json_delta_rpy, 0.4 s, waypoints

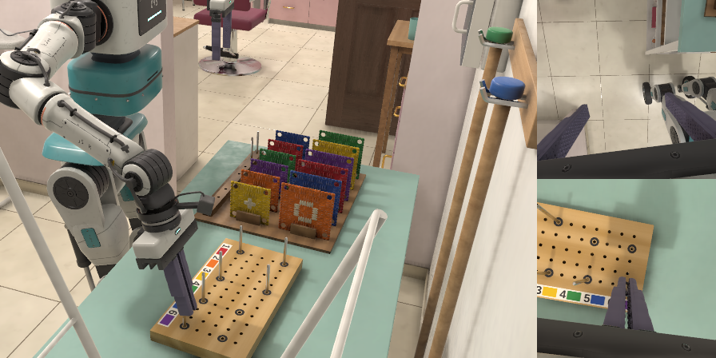R 430 -673 73, 25 -4 -97, -16 -99 0, 5. L 241 350 222, 0 0 -100, 0 -100 0, 128. Base. Camera 668 -1453 775, -12 87 -48, 98 17 6

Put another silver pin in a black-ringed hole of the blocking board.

{"right": {"position": {"x": -0.1, "y": 0.0, "z": -12.5}, "grip": 0.15}, "left": {"position": {"x": 0.0, "y": 0.0, "z": -0.2}}}
